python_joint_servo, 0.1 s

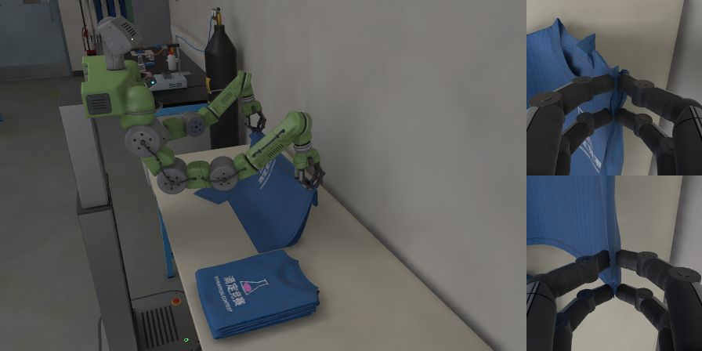R joints 12 26 50 53 118 154 105, 642 -301 240, 26 0 -97, 97 -1 26, 0, tips 18 -8 144, 18 8 144, -18 8 143, -18 -8 143. L joints 12 25 56 47 123 148 -70, 644 300 240, 26 0 -97, 97 0 26, 1, tips 18 10 145, 18 -7 143, -18 -8 144, -18 9 144. Torso joints 687. Base. Camera -1 -1530 982, 31 83 -46, 94 -35 0
right.servo_j([0.208, 0.460, 0.872, 0.933, 2.067, 2.683, 1.837])
right.gripper.move(0.000)
right.move_thumb(0.018, -0.008, 0.144)
right.move_index(0.018, 0.008, 0.144)
right.move_middle(-0.018, 0.008, 0.143)
right.move_ring(-0.018, -0.008, 0.143)
left.servo_j([0.205, 0.432, 0.974, 0.817, 2.151, 2.582, -1.229])
left.gripper.move(0.001)
left.move_thumb(0.018, 0.010, 0.145)
left.move_index(0.018, -0.007, 0.143)
left.move_middle(-0.018, -0.008, 0.144)
left.move_ring(-0.018, 0.009, 0.144)
torso.move(0.687)
base.move(0.000, 0.000, 0.000)

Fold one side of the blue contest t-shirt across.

right.servo_j([0.208, 0.457, 0.875, 0.934, 2.066, 2.685, 1.836])
right.move_thumb(0.018, 0.016, 0.129)
right.move_index(0.018, -0.026, 0.120)
right.move_middle(-0.018, -0.025, 0.121)
right.move_ring(-0.018, 0.025, 0.121)
left.servo_j([0.205, 0.430, 0.977, 0.816, 2.149, 2.584, -1.230])
left.gripper.move(0.000)
left.move_thumb(0.018, -0.016, 0.130)
left.move_index(0.018, 0.027, 0.120)
left.move_middle(-0.018, 0.028, 0.119)
left.move_ring(-0.018, -0.026, 0.120)
